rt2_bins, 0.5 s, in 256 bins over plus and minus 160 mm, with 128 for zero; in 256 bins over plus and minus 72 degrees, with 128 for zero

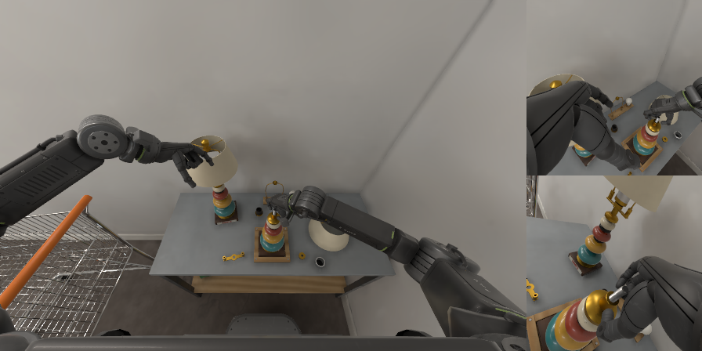R 456 -40 286, -7 12 -99, 81 58 1, 21, tips 14 16 91, 14 62 91, 5 37 62, -9 34 55, -18 33 50. L 444 159 522, -28 -56 -78, -94 30 12, 51, tips 13 5 104, 12 -82 104, 6 -36 62, -8 -34 55, -18 -33 50. Base. Head 0 48. Camera 133 1 857, 67 0 -74, 0 -100 0

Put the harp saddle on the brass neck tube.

0 148 77 179 142 139 112 189 128 128 128 128 128 128 128 128 128 128 128 128 128 128 128 115 127 35 136 122 123 171 129 118 119 128 137 122 128 128 128 128 128 128 128 128 128 128 128 128 128 128
